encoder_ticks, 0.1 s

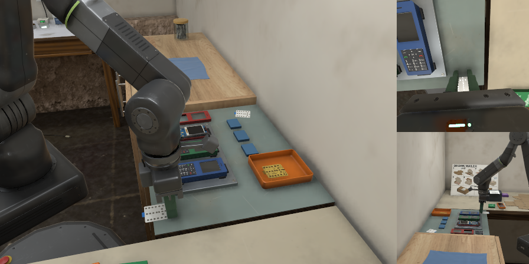R joints 64 34 95 2 48 -32, 211 -436 13, 5 -3 -100, -54 -84 0, 20. Torso joints 322. Camera -47 -774 469, 59 59 -55, 70 -71 -1
2771,2438,3131,2072,2593,1685,20,322

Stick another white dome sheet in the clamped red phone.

2773,2438,3134,2073,2589,1682,20,322
